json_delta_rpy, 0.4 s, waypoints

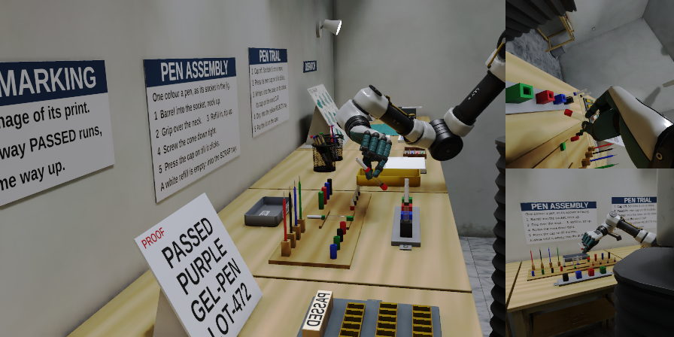R 468 -168 121, 42 49 -76, -27 87 41, 0, tips 15 36 124, 16 57 126, 7 44 63, -10 42 56, -22 42 50. Base. Camera 1095 922 394, -28 -94 -20, -95 30 -5

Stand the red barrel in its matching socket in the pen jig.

{"arm": {"position": {"x": -34.0, "y": 19.2, "z": -6.4}, "rotation": {"roll": 1.9, "pitch": -21.2, "yaw": 14.6}, "grip": 0.01, "thumb": {"thumb_x": 1.0, "thumb_y": 8.1, "thumb_z": -2.2}, "index": {"index_x": 1.8, "index_y": -7.9, "index_z": -3.4}, "middle": {"middle_x": 0.0, "middle_y": 0.0, "middle_z": -0.1}, "ring": {"ring_x": -0.5, "ring_y": -0.5, "ring_z": 0.6}, "little": {"little_x": 0.4, "little_y": 0.0, "little_z": -0.1}}, "base": {"forward": 0.1, "left": 0.2, "turn_left": 0.0}}
